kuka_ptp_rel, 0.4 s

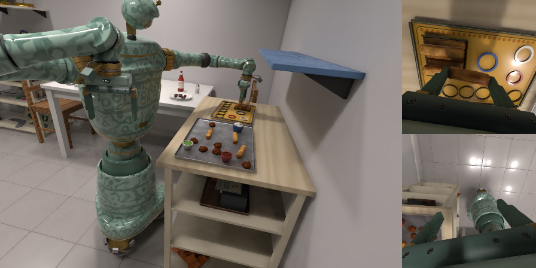R joints 133 78 -98 131 -116 128 -116, 362 -326 220, 0 0 -100, -82 -58 0, 110. L joints 89 80 -76 76 -128 111 -35, 461 593 94, -1 -2 -100, 10 -99 1, 79. Torso joints 235. Base. Camera 852 -699 460, -42 80 -44, 86 50 8

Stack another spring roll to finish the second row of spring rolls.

R: PTP_REL {A1 0.03, A2 0.06, A3 0.00, A4 0.04, A5 -0.01, A6 0.03, A7 -0.04}
L: PTP_REL {A1 0.08, A2 -2.87, A3 0.14, A4 -14.47, A5 -0.81, A6 -0.69, A7 -5.45}
L: GRIP(78.1)
